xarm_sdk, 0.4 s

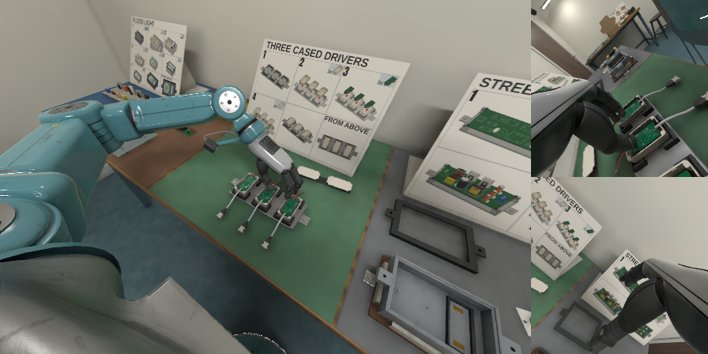R 535 -112 333, 0 0 -100, 100 0 0, 96, tips 15 -12 123, 21 106 124, 4 106 125. L 460 176 48, 0 -19 -98, 0 98 -19, 35, tips 15 -22 125, 21 -73 126, 4 -72 125. Base. Camera 202 44 410, 56 37 -74, 56 -83 0
right.set_servo_cartesian([535.1, -111.6, 332.7, -180.0, 0.0, 90.0])
right.set_gripper_position(850)
right.move_thumb(15.0, -12.0, 123.1)
right.move_index(21.2, 105.6, 124.3)
right.move_middle(4.0, 106.3, 125.3)
left.set_servo_cartesian([460.3, 176.3, 47.6, -169.1, -0.2, 179.8])
left.set_gripper_position(312)
left.move_thumb(15.4, -22.1, 124.6)
left.move_index(21.1, -72.7, 125.7)
left.move_middle(4.1, -72.1, 125.0)
base.move(0.0, 0.0, 0.0)

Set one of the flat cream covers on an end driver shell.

right.set_servo_cartesian([534.9, -111.7, 333.0, -180.0, 0.0, 90.0])
left.set_servo_cartesian([441.6, 163.1, 63.9, -176.0, -0.1, 179.8])
left.set_gripper_position(319)
left.move_thumb(15.2, -22.0, 124.4)
base.move(0.1, 0.0, 0.0)
